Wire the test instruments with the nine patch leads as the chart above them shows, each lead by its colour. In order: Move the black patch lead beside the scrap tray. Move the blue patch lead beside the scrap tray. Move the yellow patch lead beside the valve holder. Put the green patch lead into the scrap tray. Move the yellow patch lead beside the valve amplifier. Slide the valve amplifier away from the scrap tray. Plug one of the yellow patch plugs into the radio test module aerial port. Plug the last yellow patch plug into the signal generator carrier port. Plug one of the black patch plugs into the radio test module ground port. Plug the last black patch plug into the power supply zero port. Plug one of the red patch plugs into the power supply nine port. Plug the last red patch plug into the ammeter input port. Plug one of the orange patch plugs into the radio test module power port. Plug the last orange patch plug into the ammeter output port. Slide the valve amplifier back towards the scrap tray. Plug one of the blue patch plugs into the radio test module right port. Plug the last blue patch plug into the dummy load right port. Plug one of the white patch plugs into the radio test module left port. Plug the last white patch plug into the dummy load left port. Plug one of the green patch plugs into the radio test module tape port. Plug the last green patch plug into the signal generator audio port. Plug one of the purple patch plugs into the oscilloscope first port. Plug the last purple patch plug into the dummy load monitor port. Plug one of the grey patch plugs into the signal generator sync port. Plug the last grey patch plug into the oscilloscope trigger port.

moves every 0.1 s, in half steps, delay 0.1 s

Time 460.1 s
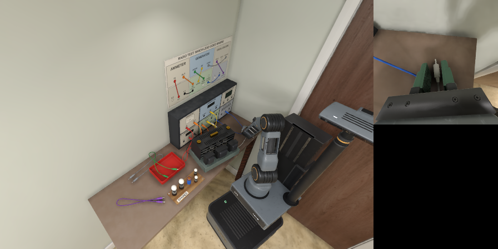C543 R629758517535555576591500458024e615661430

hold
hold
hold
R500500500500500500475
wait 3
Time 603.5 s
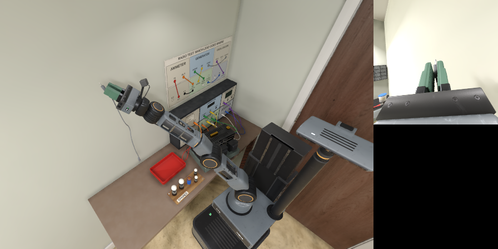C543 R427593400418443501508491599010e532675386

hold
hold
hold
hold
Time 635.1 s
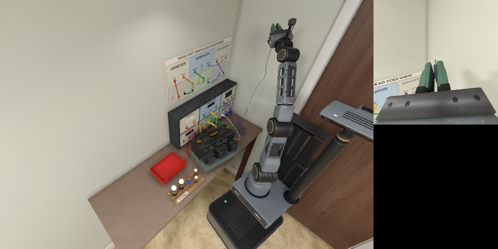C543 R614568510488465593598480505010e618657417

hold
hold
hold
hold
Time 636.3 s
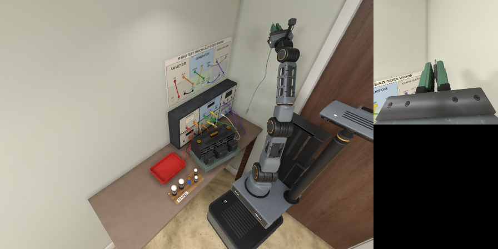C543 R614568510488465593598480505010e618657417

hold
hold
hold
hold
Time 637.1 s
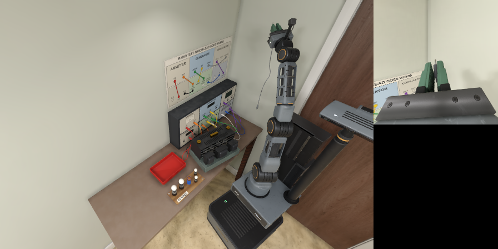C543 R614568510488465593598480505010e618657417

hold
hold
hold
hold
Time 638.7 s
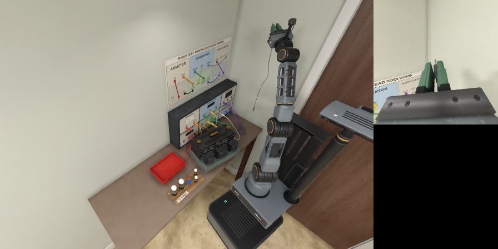C543 R614568510488465593598480505010e618657417

hold
hold
hold
hold
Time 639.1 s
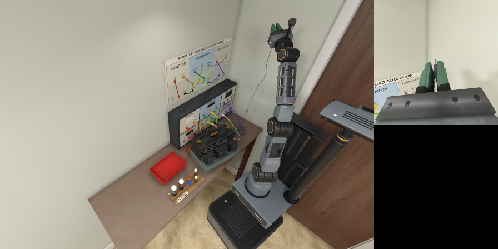C543 R614568510488465593598480505010e618657417

hold
hold
hold
hold
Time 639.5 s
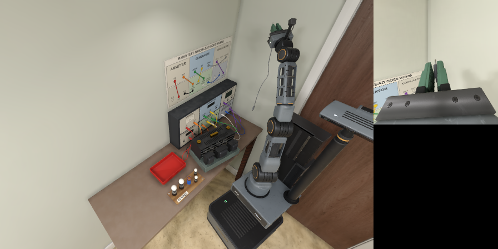C543 R614568510488465593598480505010e618657417

hold
hold
hold
hold
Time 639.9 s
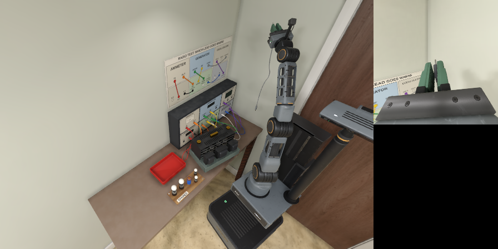C543 R614568510488465593598480505010e618657417

hold
hold
hold
hold
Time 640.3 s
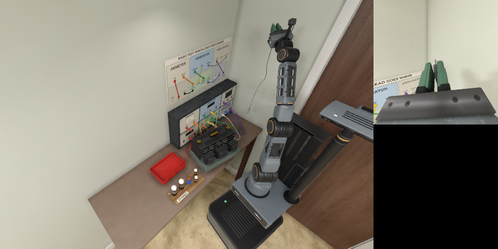C543 R614568510488465593598480505010e618657417

hold
hold
hold
hold
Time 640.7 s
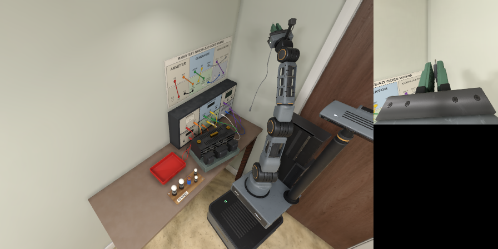C543 R614568510488465593598480505010e618657417

hold
hold
hold
hold
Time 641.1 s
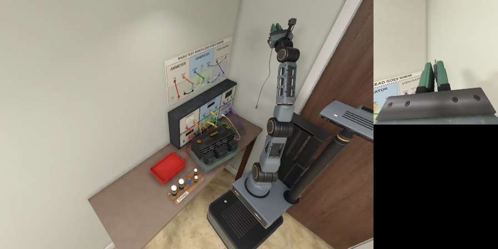C543 R614568510488465593598480505010e618657417

hold
hold
R501506502497500499500
R502512503494502499500
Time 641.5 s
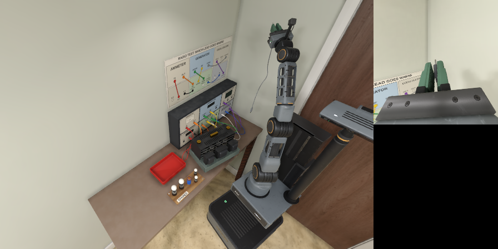C543 R614568510488465593598480505010e618657417

R503518505491504497500
R503524508488504496500
R503528512488506496500
R507530514487508494500
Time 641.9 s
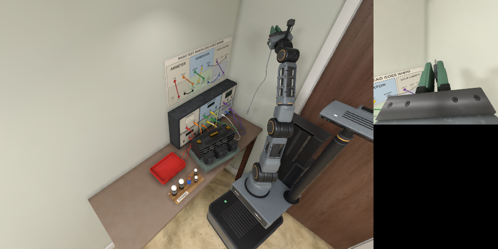C543 R614572511490472595597478504010e618656415

R515534519486508493500
R524536525487510492500
R531542530486512490500
R534546530483512489500
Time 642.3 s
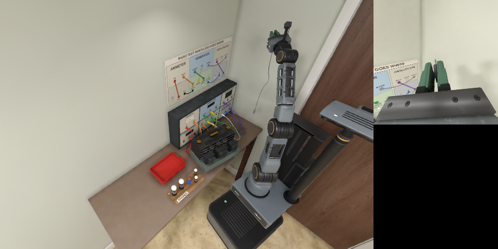C543 R617578515494480598596474500010e618656415

R534552526483514489500
R527556523482516488500
R515558516483516485500
R505558516483514485500
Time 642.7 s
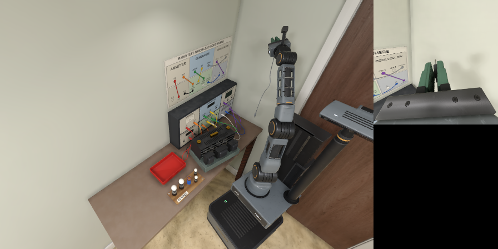C543 R624591520504493600593464494010e619656412

R499556513485514484500
R500554514486514483500
R508552519488514482500
R517548522490512481500
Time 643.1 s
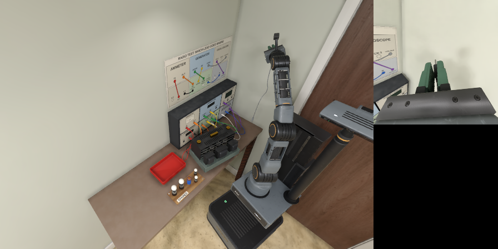C543 R625602523514503599587452489010e618655409

R524542525491510482500
R530538523492510484500
R530532521493508486500
R525528517492506488500
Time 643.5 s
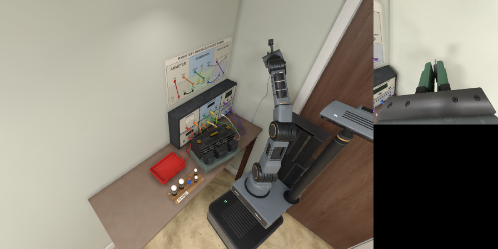C543 R629610528521507597580442486010e618655409

R518524512493506490500
R511522509496504491500
R504518507497504492500
R502512503497502492500
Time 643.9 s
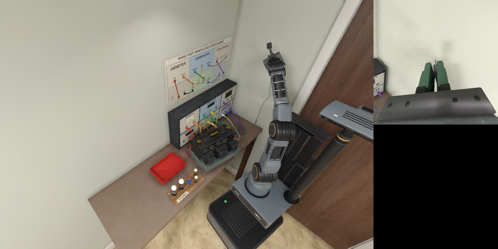C543 R634617531526509596574434486010e618656410

R499508503498502494500
R501504502
R500502500501500497500
hold
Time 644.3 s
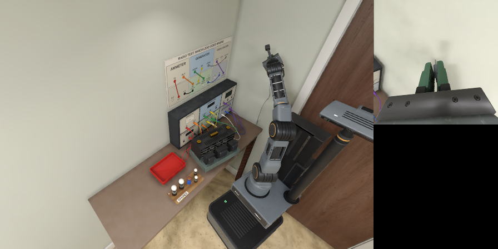C543 R634618532528509596572432486010e618656410

hold
hold
hold
hold
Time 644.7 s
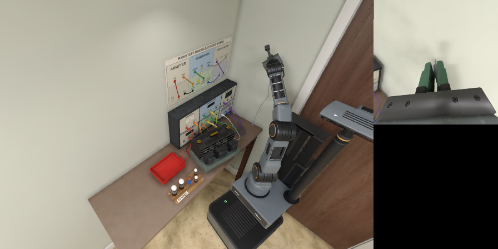C543 R634618531527509596571431486010e618656410

hold
hold
hold
hold
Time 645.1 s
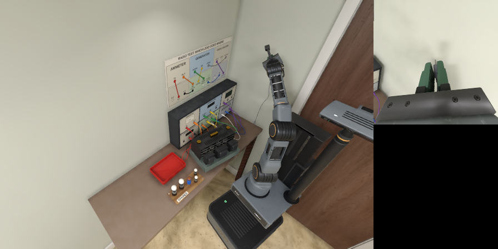C543 R634618531527509596571431486010e618656410

hold
hold
hold
hold
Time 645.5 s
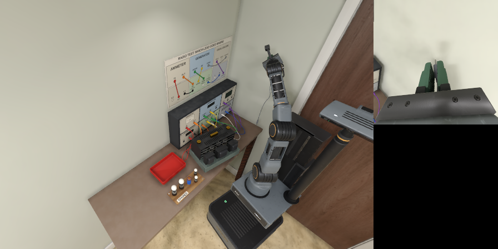C543 R634618531527509596571431486010e618656410

hold
hold
hold
hold
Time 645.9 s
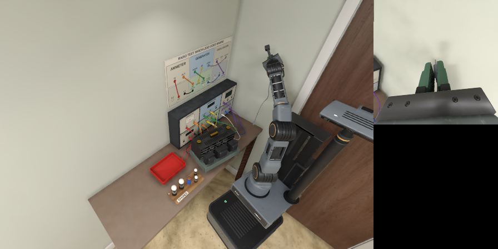C543 R634618531527509596571431486010e618656410

hold
hold
hold
hold
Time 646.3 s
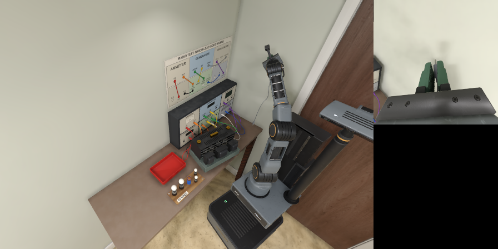C543 R634618531527509596571431486010e618656410

hold
hold
hold
hold
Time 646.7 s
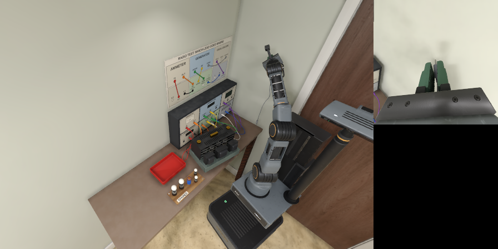C543 R634618531527509596571431486010e618656410

hold
hold
hold
hold
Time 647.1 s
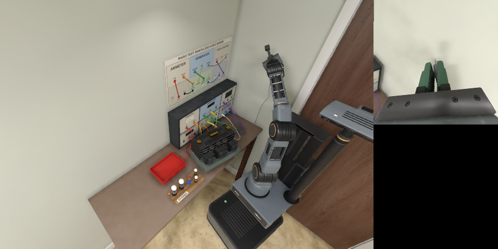C543 R634618531527509596571431486010e618656410

hold
hold
hold
hold
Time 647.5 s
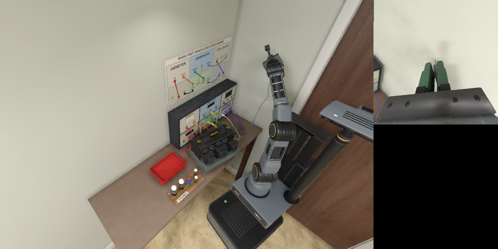C543 R634618531527509596571431486010e618656410

hold
hold
hold
hold
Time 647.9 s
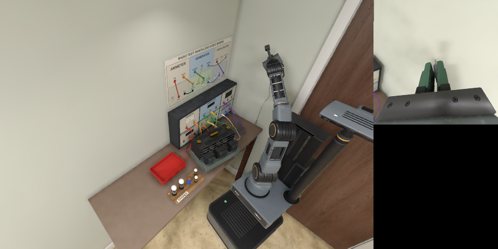C543 R634618531527509596571431486010e618656410

hold
hold
hold
hold
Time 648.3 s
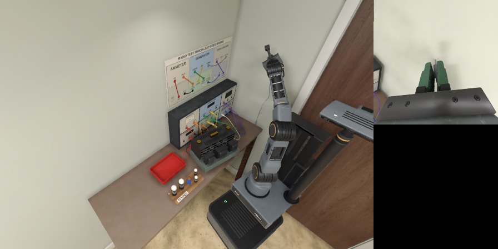C543 R634618531527509596571431486010e618656410

hold
hold
hold
hold
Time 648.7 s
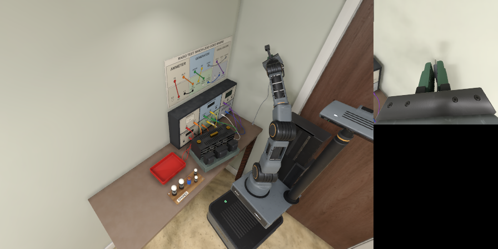C543 R634618531527509596571431486010e618656410

hold
hold
hold
hold
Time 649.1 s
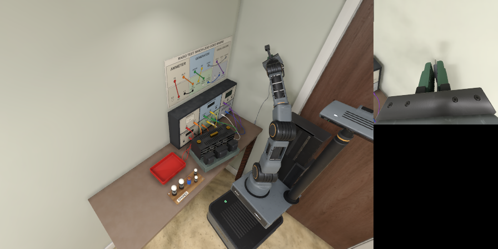C543 R634618531527509596571431486010e618656410

hold
hold
hold
R494522499495494503500
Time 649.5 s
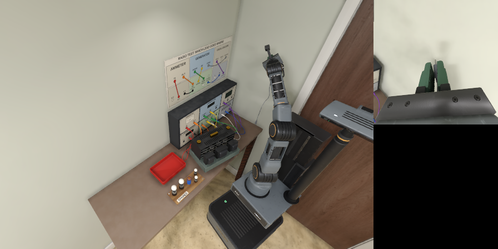C543 R634618531527509596571431486010e618656410

R490550499488488508500
R492586506482482509500
R491612508478480510500
R480630506476478514500
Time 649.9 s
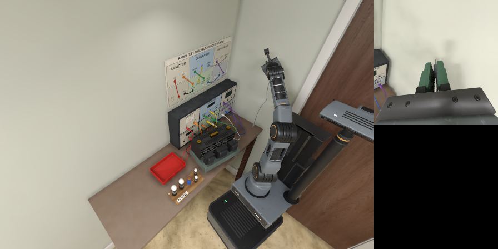C543 R633628532520516597575434496010e618655406

R465634497475476517500
R447628485473476518500
R431622476474476519500
R423616470475476521500
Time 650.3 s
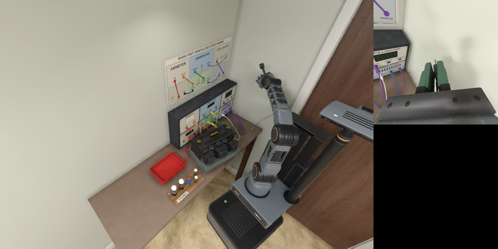C543 R624658530498537593581446523010e618655400

R423616467475476521500
R424618469474476519500
R424614471476478518500
R417612476477478520500
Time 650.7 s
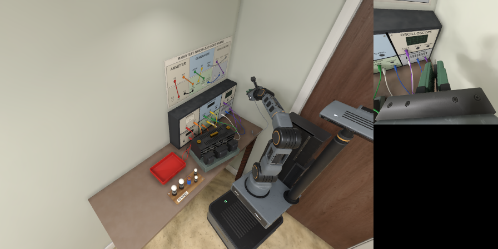C543 R608683524477550584582463544010e618655397

R407606482478476522500
R395588497481476522500
R384574509483476521500
R383560515485478522500
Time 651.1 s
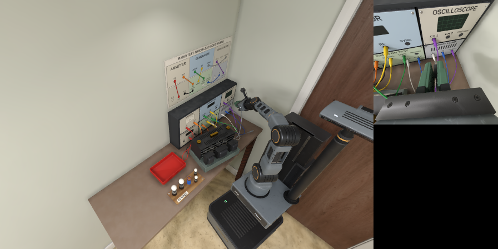C543 R588704521457556570577483561010e617655406

R392548518488482522500
R421534521492488517500
R449522521496494512500
R476510514498498508500
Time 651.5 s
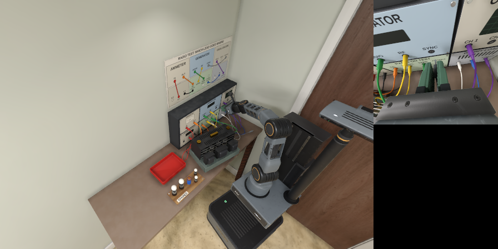C543 R568713525442555560571498570010e614657418

R492502506
hold
hold
hold
